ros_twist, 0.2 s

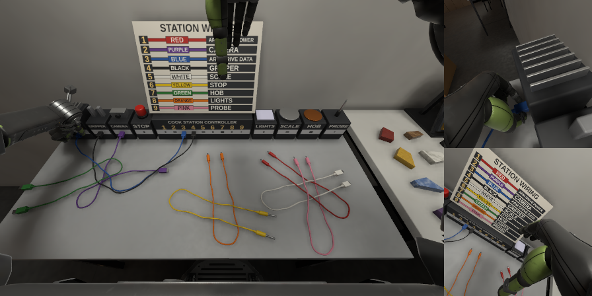R 427 2 1265, 0 0 -100, 100 0 0, 96, tips 15 -12 123, 21 106 124, 4 106 125, -13 107 122, -28 104 102. L 594 594 880, 38 3 -92, 10 -100 0, 7, tips 13 -32 124, 16 -63 125, 7 -45 63, -10 -43 56, -22 -42 51. Base. Head 0 51. Camera 99 3 1408, 62 0 -78, 0 -100 0

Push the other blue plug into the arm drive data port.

right_twist: {linear: {x: 0.000, y: 0.000, z: 0.000}, angular: {x: 0.00, y: 0.00, z: 0.00}}
right_gripper: {position: 0.096}
right_thumb: {thumb_x: 0.000, thumb_y: 0.000, thumb_z: 0.000}
right_index: {index_x: 0.000, index_y: 0.000, index_z: 0.000}
right_middle: {middle_x: 0.000, middle_y: 0.000, middle_z: 0.000}
right_ring: {ring_x: 0.000, ring_y: 0.000, ring_z: 0.000}
right_little: {little_x: 0.000, little_y: 0.000, little_z: 0.000}
left_twist: {linear: {x: 0.000, y: 0.000, z: 0.000}, angular: {x: 0.00, y: 0.00, z: 0.00}}
left_gripper: {position: 0.016}
left_thumb: {thumb_x: 0.008, thumb_y: 0.033, thumb_z: 0.000}
left_index: {index_x: 0.003, index_y: -0.031, index_z: 0.001}
left_middle: {middle_x: 0.000, middle_y: 0.004, middle_z: 0.024}
left_ring: {ring_x: 0.001, ring_y: 0.011, ring_z: 0.015}
left_little: {little_x: -0.002, little_y: 0.010, little_z: 0.020}
cmd_vel: {linear: {x: 0.000, y: 0.000}, angular: {z: 0.00}}
head: {pan: 0.00, tilt: 0.00}
